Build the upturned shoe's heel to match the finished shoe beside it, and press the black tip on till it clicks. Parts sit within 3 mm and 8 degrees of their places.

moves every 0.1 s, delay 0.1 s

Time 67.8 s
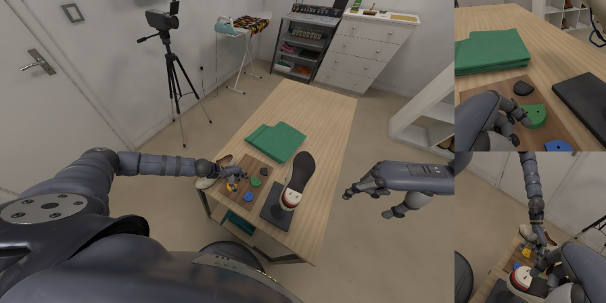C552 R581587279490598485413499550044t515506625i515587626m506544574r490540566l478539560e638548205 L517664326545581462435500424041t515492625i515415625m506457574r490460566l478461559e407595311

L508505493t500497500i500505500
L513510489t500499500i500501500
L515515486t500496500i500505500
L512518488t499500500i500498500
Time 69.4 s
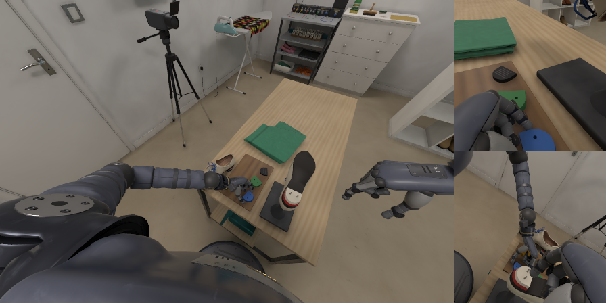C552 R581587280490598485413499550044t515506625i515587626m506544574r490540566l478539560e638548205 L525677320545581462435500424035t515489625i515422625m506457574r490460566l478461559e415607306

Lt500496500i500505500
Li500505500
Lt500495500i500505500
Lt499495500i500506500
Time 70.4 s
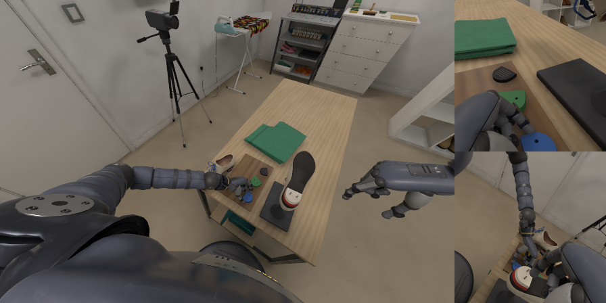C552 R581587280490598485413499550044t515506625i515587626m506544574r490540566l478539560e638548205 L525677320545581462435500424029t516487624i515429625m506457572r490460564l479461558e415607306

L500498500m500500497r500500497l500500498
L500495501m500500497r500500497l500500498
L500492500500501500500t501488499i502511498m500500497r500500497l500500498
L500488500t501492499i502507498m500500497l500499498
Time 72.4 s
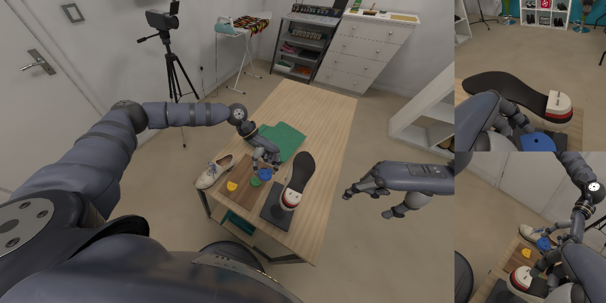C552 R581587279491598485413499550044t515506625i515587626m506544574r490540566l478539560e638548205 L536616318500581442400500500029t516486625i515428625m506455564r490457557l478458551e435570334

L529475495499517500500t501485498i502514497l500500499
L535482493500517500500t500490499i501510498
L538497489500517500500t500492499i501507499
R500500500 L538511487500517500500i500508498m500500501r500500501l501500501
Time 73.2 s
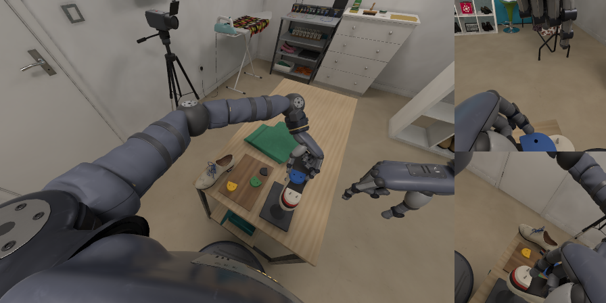C552 R580587280490598485413499550044t515506625i515587626m506544574r490540566l478539560e637548205 L562613311471580448413500549029t516486624i515429625m506455564r490457557l479458552e481570329

L502506498t501484498i502516497
L501502499
hold
Lt501488499i501511498
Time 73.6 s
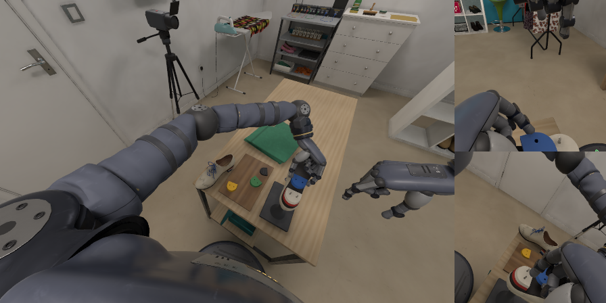C552 R581587280490598485413499550044t515506625i515587626m506544574r490540566l478539560e638548205 L563615310470581450414500551029t516486624i516429626m506455563r490457556l478458551e483570328

Lt500492499i500507498
L498500497m500500501r500500501l500500501
L496500493m500500502
L494500489t501491499i501509498
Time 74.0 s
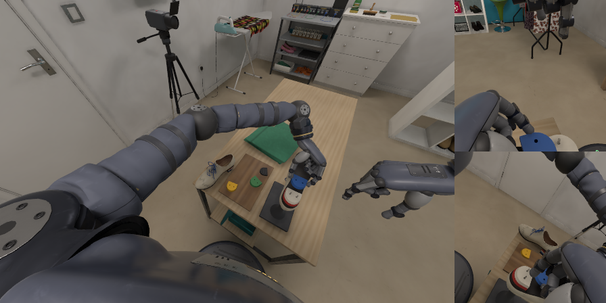C552 R581587280490598485413499550044t515506625i515587626m506544574r490540566l478539560e638548205 L563615309470581450414500551029t516486624i515428625m506455563r490457557l478458551e482571328

L493501486499499499500t501490499i502510498
L493502486t501488499i502512498m500500499r500500499
L494502488t501487499i502513498
L495502491t500485498i501514497l500500499
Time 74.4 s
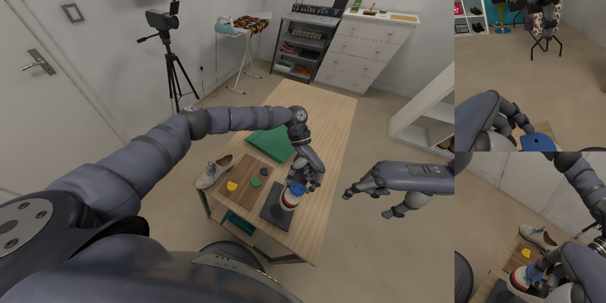C552 R581587280490598485413499550044t515506625i515587626m506544574r490540566l478539560e638548205 L560616303471581449414501550029t516486624i515429625m506455564r490457557l478458552e478572330

L497503494t501484498i502516497m500500499
L498503497t500488499i501511498
L499503498t501492499i501507498
Lm500500501l501500501
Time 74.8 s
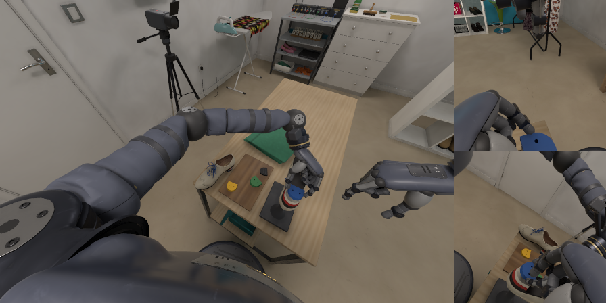C552 R581587280490598485413499550044t515506625i515587626m506544574r490540566l478539560e638548205 L559618301471581449414501550029t516486625i515429626m506455563r490457556l478458551e475574330

L500502500r500500501
L500503500t500491499i501509499
L500503500t500489499i501511498
L500502500t500488499i501513498r500500499
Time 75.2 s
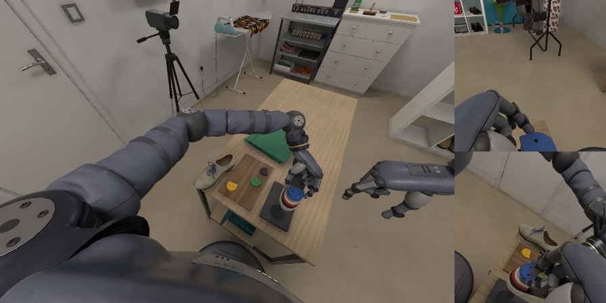C552 R581587280490598485413499550044t515506625i515587626m506544574r490540566l478539560e638548205 L559619301471581449414501550029t516486624i515428625m506455564r490457557l478458552e476574330

L500502500t501486498i502514497m500500499l500500499
L500502500t500484498i502515497
Lt501486498i502513497
Lt500491499i501509498r499499499
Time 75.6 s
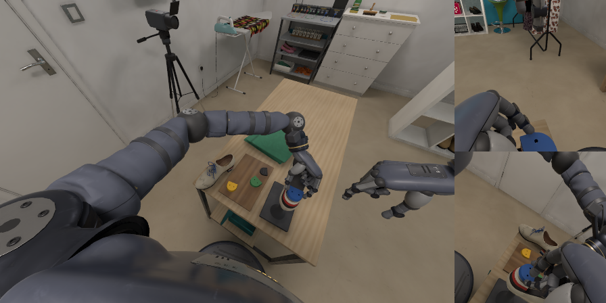C552 R581587280490598485413499550044t515506625i515587626m506544574r490540566l478539560e638548205 L559619301471581449414501550029t516486624i515429625m506455563r490457556l478458551e476575330

Lt500492500i501507499r499500500l500500501
Lt500491499i501509498m500500501r500500501
L499501500t500489499i501511498
L499503500t500487498i501512497l501500500
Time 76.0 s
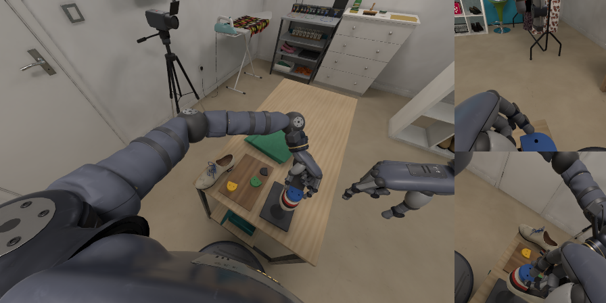C552 R581587280490598485413499550044t515506625i515587626m506544574r490540566l478539560e638548205 L559620301471581449414501550029t516486625i515429625m506455564r490457557l478458552e476575330

L500505500t501486498i502513497m500500499r500500499e500498500
L500505500t501484498i502515497e501498500
L500503500
L500503500
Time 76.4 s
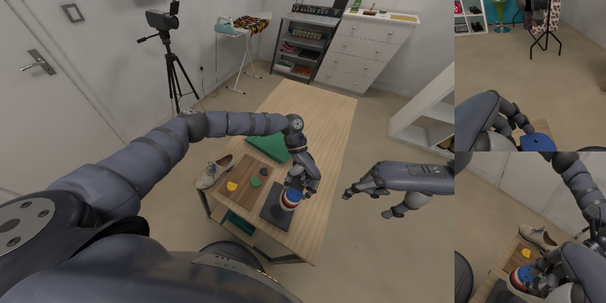C552 R581587280490598485413499550044t515506625i515587626m506544574r490540566l478539560e638548205 L559622301471581449414501550029t515486624i515429625m506455563r490457556l478458551e476575330

Lt501489499i501511498l500500499
Lt500492499i501507498
Lt500491499i501509498m500500501l500500501
Lt500492499i501508498l500500501
Lt500493499i501507499
Lt500497500i500503500
L500499500t500501500i500499500m500500499l500500499
Lt500502500i500498500
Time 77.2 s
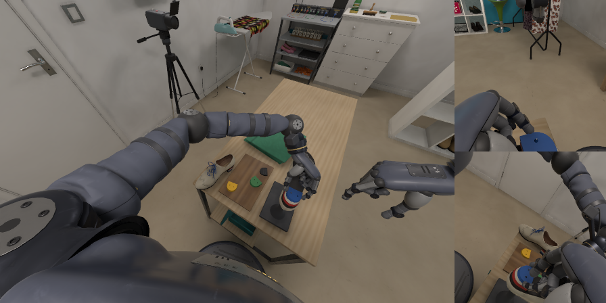C552 R581587280490598485413499550044t515506625i515587626m506544574r490540566l478539560e638548205 L559622301471581449414501550031t516487624i515427625m506455563r490457556l478458551e476575329

L500498500t500503500i500497500
L500494500t500504500i500496500
L499488500t500510500i500487500m500501505r500502503l500500501
L500480501t499511500i500483500m500502507r500502506l501502505
L502473504t499507500m500501508r500502506l501502504
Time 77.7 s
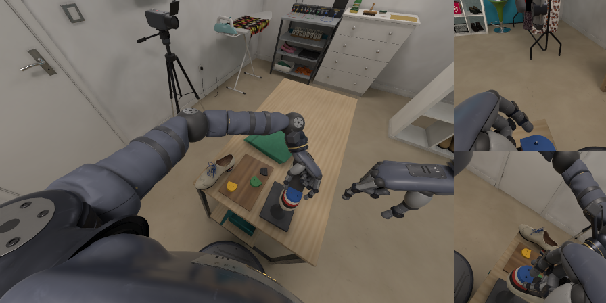C552 R581587280490598485413499550044t515506625i515587626m506544574r490540566l478539560e638548205 L559618301471581449414501550043t516495625i515418626m506456565r490459558l478458551e475573330

L507470513m500500506r500500503l501502506
L512470521m500499504r500500502
L514476522t500499500r500500502l501500504
L513483520m500500502r500500502e519486494
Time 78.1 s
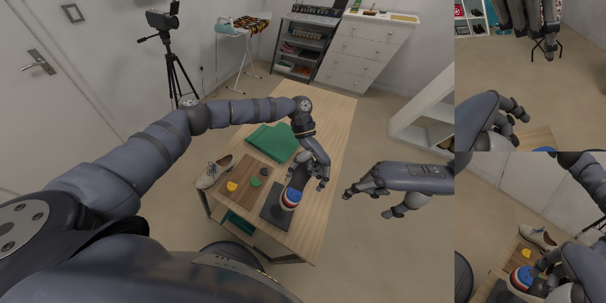C552 R581587280490598485413499550044t515506625i515587626m506544574r490540566l478539560e638548205 L563605307471581449413501550052t515499624i515408625m506456573r490460563l479461558e481566330

L509490515m500500501r500500502l500500501e515488495
L505494510r500500502
L502497505
hold
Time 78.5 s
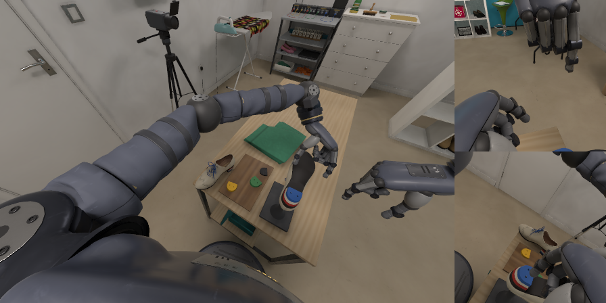C552 R580588280490598485413499550044t515506625i515587626m506544574r490540566l478539560e638548205 L566601313471581449414501550051t515499624i515408625m506456574r490460565l479461559e486563328

hold
B500500499
B500500491
B500500475
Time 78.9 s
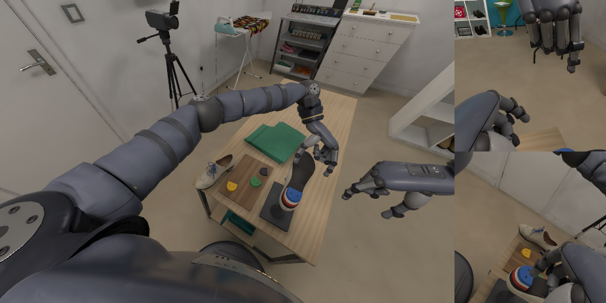C552 R581588279491598485413499550044t515506625i515587626m506544574r490540566l478539560e638548205 L566601314471581449414501550051t515499624i515408625m506456574r490460566l478461559e486563328

L501500499 B500500457
R502500498 B500500444
L502500497 B500500440
L501500498 B500500444
